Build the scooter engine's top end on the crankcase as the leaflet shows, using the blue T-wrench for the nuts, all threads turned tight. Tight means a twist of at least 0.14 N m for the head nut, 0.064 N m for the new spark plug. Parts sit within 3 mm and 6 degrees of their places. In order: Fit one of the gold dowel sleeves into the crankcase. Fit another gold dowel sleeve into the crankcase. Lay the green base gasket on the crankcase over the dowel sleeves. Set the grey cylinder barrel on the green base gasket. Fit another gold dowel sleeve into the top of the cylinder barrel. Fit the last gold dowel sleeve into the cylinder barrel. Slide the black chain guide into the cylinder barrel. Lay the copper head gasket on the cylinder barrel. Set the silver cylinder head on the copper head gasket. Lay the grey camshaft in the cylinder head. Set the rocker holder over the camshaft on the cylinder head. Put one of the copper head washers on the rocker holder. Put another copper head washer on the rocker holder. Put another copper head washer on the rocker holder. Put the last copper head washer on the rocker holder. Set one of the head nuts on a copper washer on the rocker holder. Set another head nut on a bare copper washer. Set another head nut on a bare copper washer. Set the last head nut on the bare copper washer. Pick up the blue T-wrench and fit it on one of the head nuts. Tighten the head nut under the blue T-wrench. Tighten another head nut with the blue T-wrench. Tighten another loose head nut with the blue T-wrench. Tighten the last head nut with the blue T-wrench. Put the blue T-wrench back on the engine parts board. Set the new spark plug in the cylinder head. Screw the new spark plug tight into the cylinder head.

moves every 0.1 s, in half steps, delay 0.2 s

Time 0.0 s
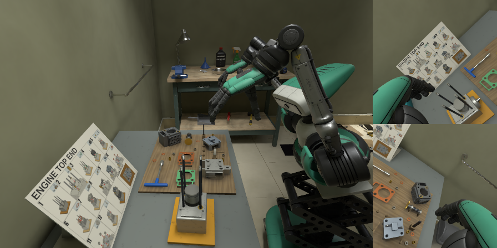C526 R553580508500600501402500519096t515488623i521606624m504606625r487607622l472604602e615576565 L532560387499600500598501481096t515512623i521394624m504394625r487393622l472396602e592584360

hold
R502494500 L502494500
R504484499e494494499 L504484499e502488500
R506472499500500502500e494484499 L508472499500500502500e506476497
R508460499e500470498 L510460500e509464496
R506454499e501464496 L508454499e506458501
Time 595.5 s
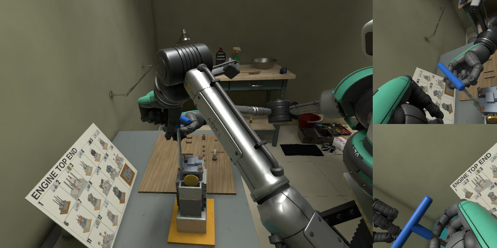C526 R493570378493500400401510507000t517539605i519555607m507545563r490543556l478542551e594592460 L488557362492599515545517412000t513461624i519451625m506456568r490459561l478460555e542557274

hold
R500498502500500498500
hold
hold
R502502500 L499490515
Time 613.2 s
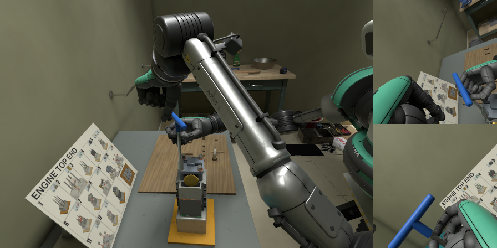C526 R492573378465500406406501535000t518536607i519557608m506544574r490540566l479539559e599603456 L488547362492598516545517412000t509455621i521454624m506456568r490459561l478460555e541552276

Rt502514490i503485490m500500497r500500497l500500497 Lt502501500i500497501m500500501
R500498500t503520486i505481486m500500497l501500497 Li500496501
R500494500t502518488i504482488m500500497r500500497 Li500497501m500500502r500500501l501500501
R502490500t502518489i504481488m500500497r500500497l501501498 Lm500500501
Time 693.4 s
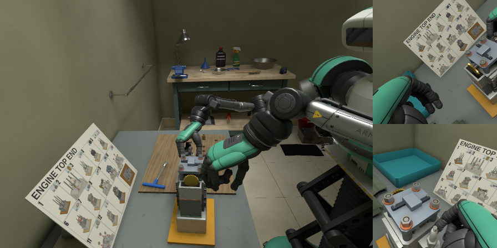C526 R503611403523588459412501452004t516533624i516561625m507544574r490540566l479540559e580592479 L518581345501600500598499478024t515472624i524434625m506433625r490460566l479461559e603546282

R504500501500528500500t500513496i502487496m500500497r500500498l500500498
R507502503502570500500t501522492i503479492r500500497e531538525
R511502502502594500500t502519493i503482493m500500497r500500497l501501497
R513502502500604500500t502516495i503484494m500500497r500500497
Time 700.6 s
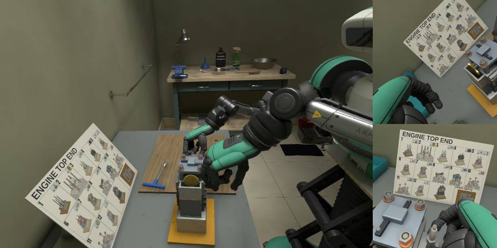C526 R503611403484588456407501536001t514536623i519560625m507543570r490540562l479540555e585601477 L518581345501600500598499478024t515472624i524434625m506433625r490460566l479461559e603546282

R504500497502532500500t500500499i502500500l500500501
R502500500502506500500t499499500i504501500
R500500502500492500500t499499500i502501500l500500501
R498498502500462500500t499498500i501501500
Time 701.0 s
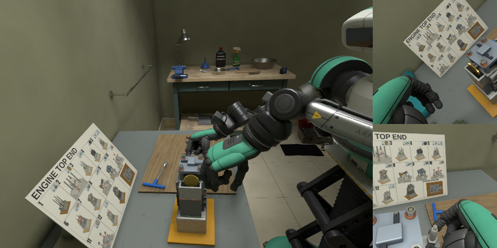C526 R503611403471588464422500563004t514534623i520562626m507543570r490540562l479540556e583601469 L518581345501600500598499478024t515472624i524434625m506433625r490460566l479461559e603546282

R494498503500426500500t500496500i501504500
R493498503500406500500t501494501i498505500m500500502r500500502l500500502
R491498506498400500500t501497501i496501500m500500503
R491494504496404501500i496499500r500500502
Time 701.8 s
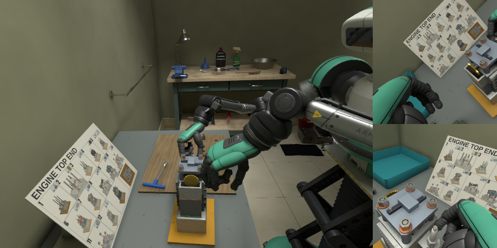C526 R502611402518589457407501463009t515530625i515566626m506543574r490540566l478539559e582595479 L518581345501600500598499478024t515472624i524434625m506433625r490460566l479461559e603546282

R502498502498510500500t500502499i500497499
R504500501500540500500i500499500
R506502501502572498500t501507498i501493498m500500499r500500499l501500499
R510502500502592498500t502516495i502485495m500500497r500500497l501500498
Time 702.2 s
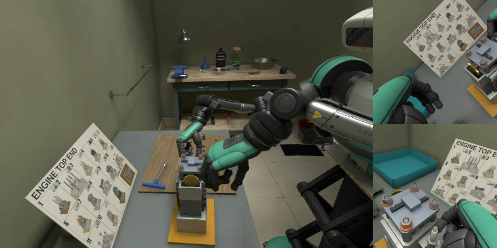C526 R503611403514588455404501472005t515532624i516562625m506543574r490540566l478539560e583596481 L518581345501600500598499478024t515472624i524434625m506433625r490460566l479461559e603546282

R510502498502600500500t502522493i503479492l501500497
R509502496500596500500t502519493m500500497r500500497
R509500496500586500500t501515495i503483494l500500498
R507500497502560500500t500506498i501493498m500500499r500500499l500501500
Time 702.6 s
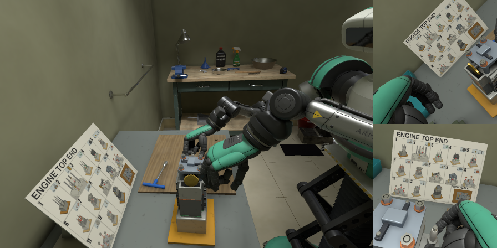C526 R503611403482588457408501540002t515535624i515561625m506544571r490540563l479540557e585601476 L518581345501600500598499478024t515472624i524434625m506433625r490460566l479461559e603546282

R504502497502528500500t500499500i500501500m500500501r500500502l500500501
R502500500502504498500t500499500i500501500r500500502
R502500502502490498500t501498500i500502500m500500501e498494513
R498500502502460500500t500498500
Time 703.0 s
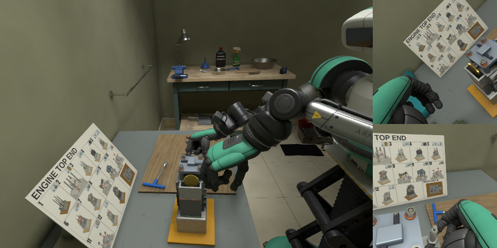C526 R503611402471588463422500563005t515533624i516563625m506544571r491540564l479540557e583601469 L518581345501600500598499478024t515472624i524434625m506433625r490460566l479461559e603546282

R494500503500426500500t500495500i500504500l500500501
R493500505498406500500t500495500i500505500m500500501r500500501
R491498506498400500500t500498500i499501500m500500502l500500501
R490494502498404502500r500500501l500500501
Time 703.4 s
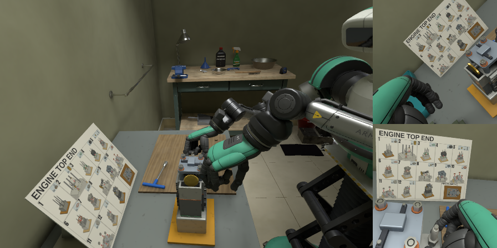C526 R503612402491589455402501521011t515529624i516567625m506544572r491540564l479540558e585600479 L518581345501600500598499478024t515472624i524434625m506433625r490460566l479461559e603546282

R490492500496414503500t500501500r500501501l500499501
R494494499496442501500t500504500i501494500m500500501
R498496498498472500500
R500500500498494500500i500495500
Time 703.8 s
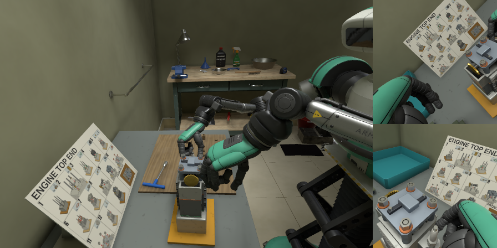C526 R503611403518588457407501463009t515530624i515565626m506544574r491540566l479539559e582594480 L518581345501600500598499478024t515472624i524434625m506433625r490460566l479461559e603546282

R500498502498510500500t500505499i500494498
R505500503500540500500t501514496i502486495m500500497r499500497l501501498
R509502502502574500500t502520493i504480492
R510502500502592500500t501518494i503482493m500500497r500500497l501501497
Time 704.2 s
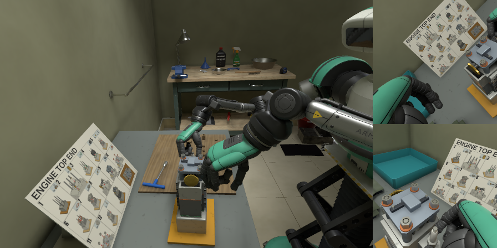C526 R503611403514588455404501472004t515533624i516560625m506544573r490541565l479539559e583596481 L518581345501600500598499478024t515472624i524434625m506433625r490460566l479461559e603546282

R510502498500598500500m500500497r500500497
R509502496500596500500t501515495m500500497l500500498
R509502496502588498500t501512496i502485495r500500498l500500498e482504436
R507500497502560498500t500505498i501494498m500500501r500501500l501500500e482496450
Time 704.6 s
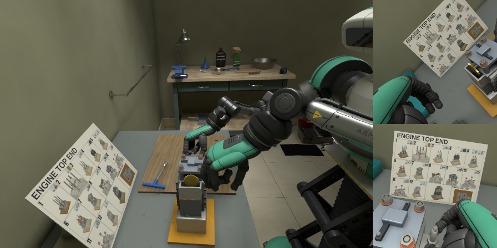C526 R503611403481588456408500540002t516534624i516560625m506544569r490541561l479540555e584600477 L518581345501600500598499478024t515472624i524434625m506433625r490460566l479461559e603546282

R506502499502526500500t499500500i500501500r500500501l500500501
R504502499502504500500t500499500i500501500
R502500502502492498500t500498500i500501500r500500501l500500501
R498500502502460498500t500498500i500501500
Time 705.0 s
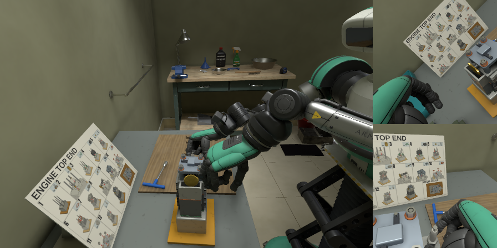C526 R503611402470588463422500563005t515533624i516562625m506544570r490541562l479540556e582600470 L518581345501600500598499478024t515472624i524434625m506433625r490460566l479461559e603546282

R494500503500426500500t500495500i500504500
R493500503498406500500t500495500i500505499m500500502r500500502l500500502
R491498504498400500500t500498500i499502499
R491494504498404500500i499499500m500500502r500500502
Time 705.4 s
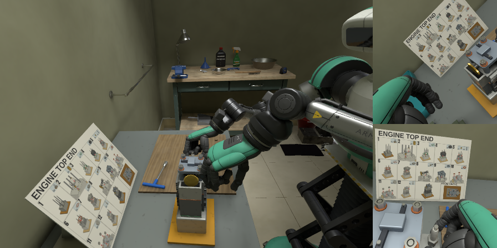C526 R503611402486589456405501531010t515530624i516565625m506544570r490541562l479540556e584600477 L518581345501600500598499478024t515472624i524434625m506433625r490460566l479461559e603546282

R490494502496414503500m500500502r500500502l500500501
R494492499496442503500
R498494498l500500501
hold
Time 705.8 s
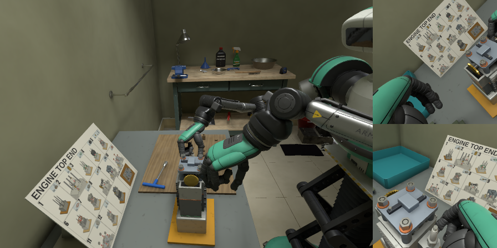C526 R503611403518588457407501463011t515529624i515566625m506544573r490541565l478540558e582594481 L518581345501600500598499478024t515472624i524434625m506433625r490460566l479461559e603546282

R500498500498500500500l501499501
Rm500500501
R500500500500498500500i500499500
R498500498500484500500t500503500i501495500
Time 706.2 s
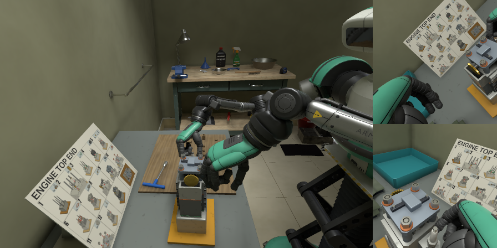C526 R503611403519588457408500461011t515529624i515566625m507544574r490541566l479539560e582594480 L518581345501600500598499478024t515472624i524434625m506433625r490460566l479461559e603546282

R498500498500466500500
hold
R500500500500500500500t500503501
R505500503502540500500t500505499i501493498m500500499l500500499e519526517
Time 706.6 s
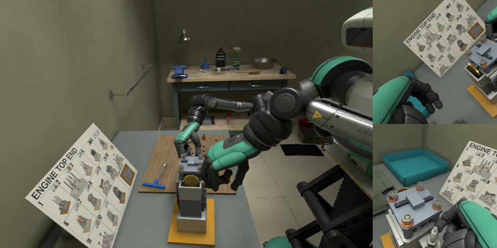C526 R502611402526588460415501447006t515531624i516561625m507544574r490541566l479539560e580592477 L518581345501600500598499478024t515472624i524434625m506433625r490460566l479461559e603546282

R509502504502580500500t502517494i503482493m500500497r500500498l500500498
R513502502500602500500t502524490i504475489r500500497l501500497
R512500500500608500500t502519493i503478491m500500497e515534483
R512500498500606500500t502516494i502479492m500500497r500500497l501500497e499528451
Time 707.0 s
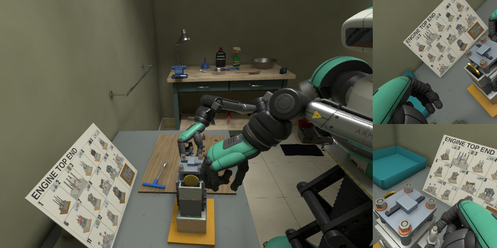C526 R503611403504589454400501494002t515535623i517560625m507544572r490541564l479539558e585598482 L518581345501600500598499478024t515472624i524434625m506433625r490460566l479461559e603546282

R509502496502602500500t502515494i503481492e487514431
R509500496502576500500t501507498i502491497m500500499r500500499l500500499
R507500497502538500500t500501500i501500500m500500502r500500502l500500502
R504500499500510500500t500499500i500501500r500500502l500500502
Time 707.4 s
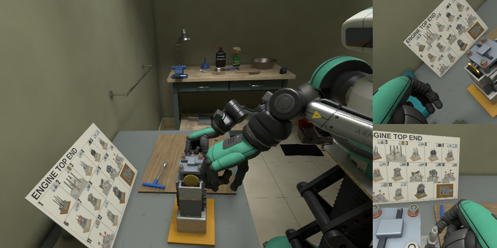C526 R503611403472588462420500560003t515534623i516560625m507544569r491540561l479539555e583602470 L518581345501600500598499478024t515472624i524434625m506433625r490460566l479461559e603546282

R502500502500494500500t500499500i500501500
R498500502500468498500t500498500i500501500
R494500503500434498500t500497500i500502500
R493500503500410500500t500495500i499504499m500500501r500500501l500500501
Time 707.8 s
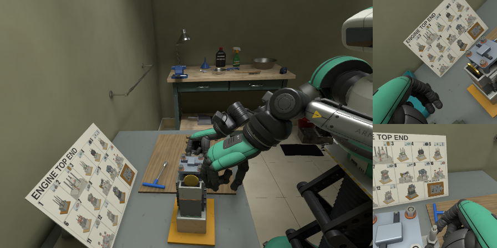C526 R503611402475589461417501555006t515533623i516563626m507544571r491540563l479539557e584602471 L518581345501600500598499478024t515472624i524434625m506433625r490460566l479461559e603546282

R493498503500400502500t500498501i499502500m500500502r500500502l500500502
R491494504498402502500i499500500
R490494502496410501500t500499500i500501500m499500502r499500502l500500502
R492494500496434501500t500504500i500495500
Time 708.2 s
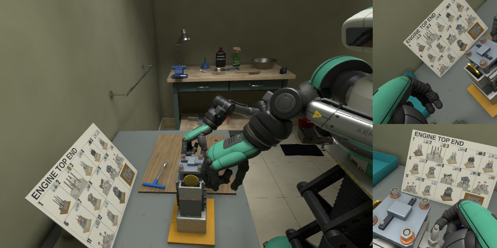C526 R503612403506589455401501489011t515529624i515566625m507544573r491540565l479539559e584598480 L518581345501600500598499478024t515472624i524434625m506433625r490460566l479461559e603546282

R496494499496466503500r500500501
R500498500498492502500
R502500502500506500500t500503499i500497499
R504500501500534500500t501511496i502490496m500500497r500500497l500501498
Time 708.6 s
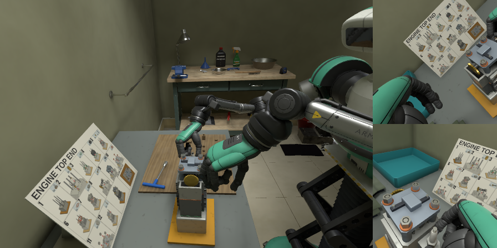C526 R502611403519588457409500460006t515532625i515562625m506544574r490540566l479539560e582595479 L518581345501600500598499478024t515472624i524434625m506433625r490460566l479461559e603546282

R506502501500568500500t502514495i503486495l501500497
R510502500500590500500t502518494i503483494m500500497r500500497l501500497
R512500498500598498500t503523491i504477490m500500497r500500497l501501497
R509500496500596498500t503524490i504475488m500500497r500500497l501500497e489512455
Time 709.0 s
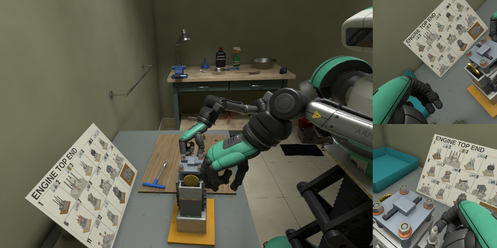C526 R503611403500588453400500502002t515535623i517560625m506544571r490540563l479539557e585599481 L518581345501600500598499478024t515472624i524434625m506433625r490460566l479461559e603546282

R507502497502590500500t503521491i505477490l500500498
R507500497502566500500t501510497i502489497m500500499r499500500l500499500
R506500497502534500500t500501500i500501500m500500502r500500502l500500501
R502500500502508498500t500499500i500501500m500500502
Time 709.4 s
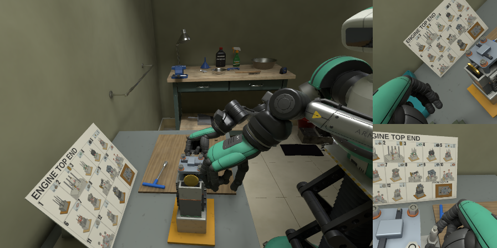C526 R503611402473588461418500557002t515535623i515560625m506544569r490540560l479539554e584601473 L518581345501600500598499478024t515472624i524434625m506433625r490460566l479461559e603546282

R502502502502494498500t500498500i499501500l500500501
R498502502502468500500t500498500i499501500
R494500503500432500500t500497500i500503500
R493498503500408500500t500497500i500504500e513486567
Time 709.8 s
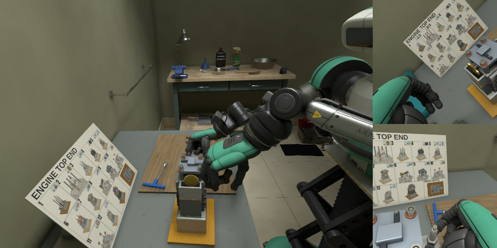C526 R503611402472588462420500560005t515533624i515563625m506544571r491540562l479539556e583601470 L518581345501600500598499478024t515472624i524434625m506433625r490460566l479461559e603546282

R493498503498400500500t500501500i500501500e504474554
R491496504498404500500t501500500i500498500l501500501
R490494502496410501500t500498501i499500500m500499504r500500504l500500504
R492494500496434503500t500502501i500496500l500500503
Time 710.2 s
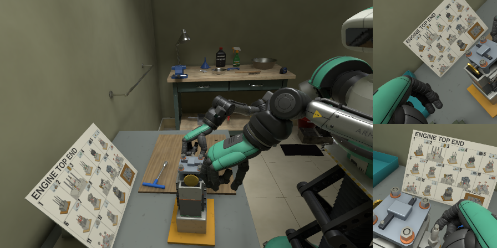C526 R503612403506589455401501489008t515532624i515565625m506544571r491540562l479539556e584597482 L518581345501600500598499478024t515472624i524434625m506433625r490460566l479461559e603546282

R496494499496468503500i500496500
R500498500t500501500i500497500
R502498500500506500500t501508498i501493498m500500499r500500499l500500499
R504500501500532500500t501513496i502489496m500500497r500500497l501500497
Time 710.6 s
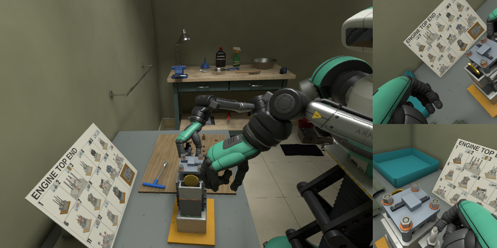C526 R502611403519588457409500460006t515532625i515562625m506543575r491540566l479539559e582594480 L518581345501600500598499478024t515472624i524434625m506433625r490460566l479461559e603546282

R506502501502566498500t501514496i502489496
R510502500502590498500t502514495i502488496m500500497r500500497l501501497
R510502498500600500500t502516494i502486494m500500497r500500497
R510502498500598500500i502485494m500500497l500500498
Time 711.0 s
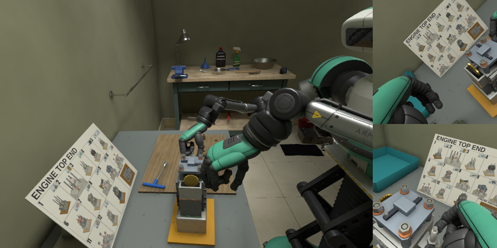C526 R503611403500589454400501501002t515535624i516561625m506544571r491540563l479539556e585597482 L518581345501600500598499478024t515472624i524434625m506433625r490460566l479461559e603546282

R509502496502590500500t501514495r500500498l500500498
R507500497502566500500t500506498i501492498r500500499l500500499
R504500499502534500500t500499500i501500500m500500502r500500501l500500501
R502500502502508498500t500499500i500501500m500500502
